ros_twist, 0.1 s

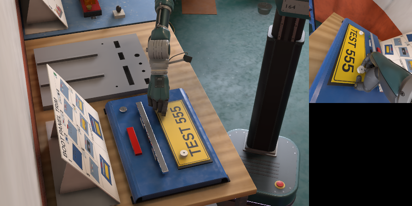R 376 -394 46, 0 5 -100, 98 22 1, 19, tips 16 23 106, 17 71 107, 6 44 74, -10 40 66, -21 39 59. Base. Camera 1623 -112 1271, -71 -18 -68, -26 97 1

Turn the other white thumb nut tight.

twist: {linear: {x: 0.002, y: 0.004, z: 0.000}, angular: {x: 0.01, y: 0.00, z: 1.31}}
gripper: {position: 0.019}
thumb: {thumb_x: 0.000, thumb_y: 0.000, thumb_z: 0.000}
index: {index_x: 0.000, index_y: 0.000, index_z: 0.000}
middle: {middle_x: 0.000, middle_y: 0.000, middle_z: 0.000}
ring: {ring_x: 0.000, ring_y: 0.000, ring_z: 0.000}
little: {little_x: 0.000, little_y: 0.000, little_z: 0.000}
cmd_vel: {linear: {x: 0.000, y: 0.000}, angular: {z: 0.00}}
